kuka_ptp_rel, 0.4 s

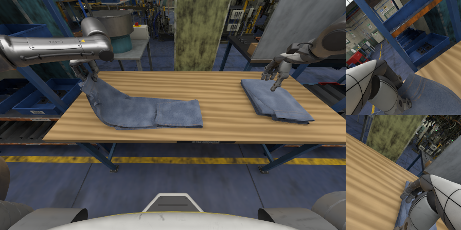R joints 118 100 -110 110 -94 59 -135, 558 -407 251, 0 0 -100, 98 -18 0, 63, tips 12 11 134, 25 91 136, 6 90 136, -11 91 132. L joints 89 67 -84 104 75 -115 140, 651 408 210, 0 9 -100, 0 -100 -9, 4, tips 16 -35 135, 25 -55 136, 7 -56 137, -11 -52 132. Torso joints 630. Base. Head 0 49. Camera 133 0 526, 66 0 -75, 0 -100 0

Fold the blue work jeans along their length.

L: PTP_REL {A1 9.42, A2 -2.80, A3 -7.22, A4 -0.29, A5 6.41, A6 -0.01, A7 3.11}
L: GRIP(0.0)
